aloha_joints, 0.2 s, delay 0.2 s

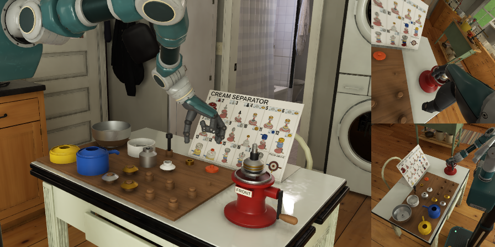R joints -7 103 -29 127 34 -60 111, 378 -428 990, -1 -1 -100, 67 -74 -1, 76, tips 15 1 125, 24 93 126, 6 93 126, -10 40 66, -21 39 59. Torso joints 815. Camera -517 -962 1329, 80 53 -27, 56 -83 2
[-0.119, 1.798, -0.506, 2.219, 0.600, -1.054, 1.929, 0.80, 0.015, 0.001, 0.125, 0.024, 0.093, 0.126, 0.006, 0.093, 0.126, -0.010, 0.040, 0.066, -0.021, 0.039, 0.059, 0.815]

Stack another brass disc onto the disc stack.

[-0.165, 1.398, -0.486, 2.319, 0.314, -1.339, 1.785, 0.79, 0.015, 0.002, 0.125, 0.024, 0.093, 0.126, 0.006, 0.093, 0.126, -0.010, 0.040, 0.066, -0.021, 0.039, 0.059, 0.815]
